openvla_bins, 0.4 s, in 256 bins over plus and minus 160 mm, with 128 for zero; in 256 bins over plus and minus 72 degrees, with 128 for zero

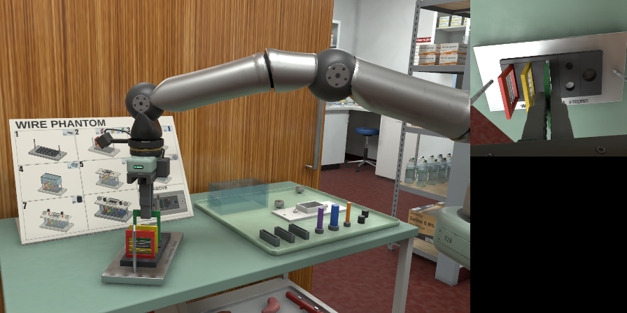R -181 113 830, -3 98 19, 4 -19 98, 4. Base. Camera 1242, 4 -98 -19

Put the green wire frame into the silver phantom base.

128 130 128 128 127 128 0 128 128 128
